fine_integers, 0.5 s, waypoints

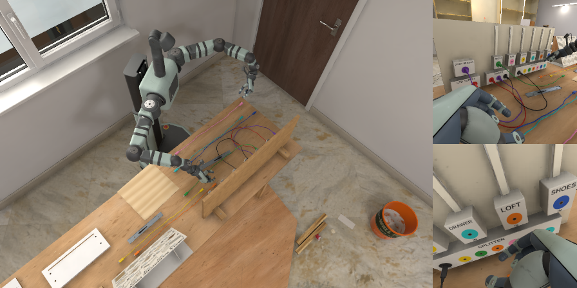R 521 -419 137, 58 64 -51, 47 -77 -43, 14, tips 12 21 104, 13 59 106, 6 36 62, -8 34 55. L 539 172 199, -54 -57 -62, -74 68 1, 15, tips 12 -20 104, 13 -59 105, 6 -36 62, -8 -34 55. Base. Camera 675 -1149 1892, -10 47 -88, 96 29 5
52123,-41921,13694,-22689,-3582,-10184,1434,1212,2053,10413,1295,5888,10559,563,3605,6186,-846,3387,5542,53892,17219,19890,9168,-20818,4352,1480,1231,-2036,10446,1288,-5910,10547,569,-3641,6176,-831,-3392,5549,0,0,0

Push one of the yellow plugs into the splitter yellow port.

45468,-51421,6883,-23214,-11745,-9187,1482,1229,2061,10415,1293,5934,10545,562,3611,6203,-848,3385,5501,53904,17208,19898,9171,-20821,4354,1537,1247,-2036,10448,1285,-5928,10550,567,-3647,6193,-833,-3403,5505,-1,-3,0
